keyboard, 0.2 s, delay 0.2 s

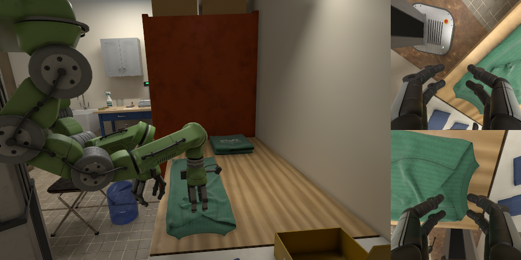R -13 437 640, 0 100 0, 16 0 -99, 43, tips 19 -30 147, 18 29 147, -18 29 147, -18 -29 147. L -192 435 685, 0 100 0, 71 0 70, 42, tips 18 29 147, 18 -29 147, -18 -29 147, -18 29 147. Base. Camera 533, -1 25 97, 100 5 0

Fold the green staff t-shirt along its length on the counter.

R> x1 L> x1 B 0 -46 4.6
